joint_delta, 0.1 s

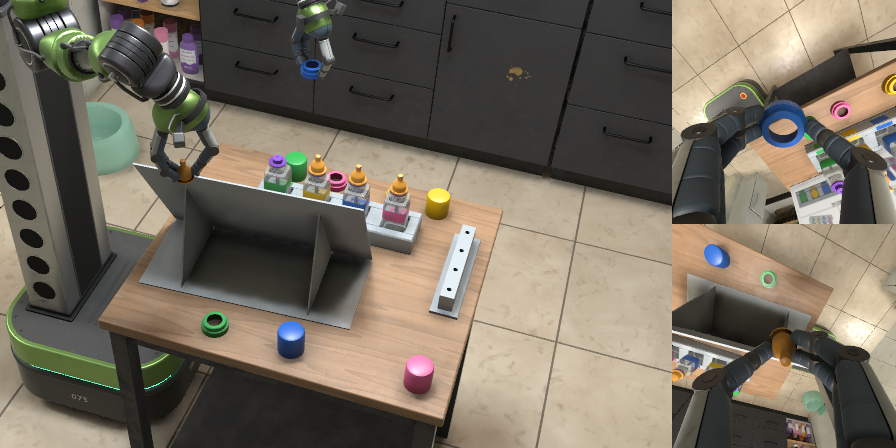R joints 35 2 117 33 -96 129, 443 -407 318, -2 -2 -100, -90 -44 3, 17, tips 0 -19 144, 12 16 146, -12 15 146. L joints -6 -2 101 21 -64 146, 504 139 202, 0 0 -100, 81 -59 0, 41, tips 0 30 145, 12 -28 146, -12 -29 146. Torso joints 844. Base. Camera 979 -1496 1299, -18 72 -68, 96 28 4

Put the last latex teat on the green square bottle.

R394528486499486516486t500506498i500495498m500495498 L500500501501500500485t500476492i500520494m500520494 B500500500
